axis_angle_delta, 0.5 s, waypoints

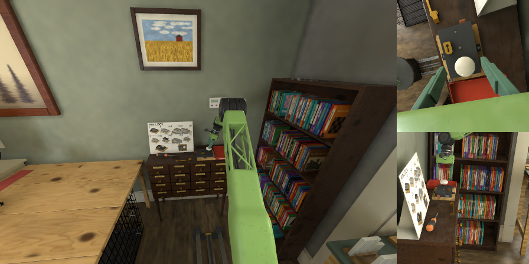R 1005 -230 111, 8 35 -93, 98 -22 0, 76. Camera 27 168 744, 86 -26 -43, -29 -96 0

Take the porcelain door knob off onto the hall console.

position: 0.2 0.0 -4.1; rotation: 0.26 0.91 -0.33 0.1
